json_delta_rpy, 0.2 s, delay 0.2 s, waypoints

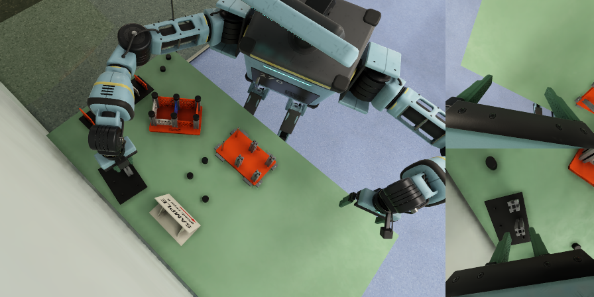R 618 -373 99, -1 -1 -100, -89 46 0, 38. L 439 385 152, 0 0 -100, 0 -100 0, 110. Base. Camera 815 1 1028, -39 -10 -91, -42 90 8

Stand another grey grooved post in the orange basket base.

{"right": {"position": {"x": 0.0, "y": 0.0, "z": -30.0}}, "left": {"position": {"x": -0.3, "y": -0.1, "z": -0.5}}, "base": {"forward": -0.7, "left": -0.2, "turn_left": 0.0}}
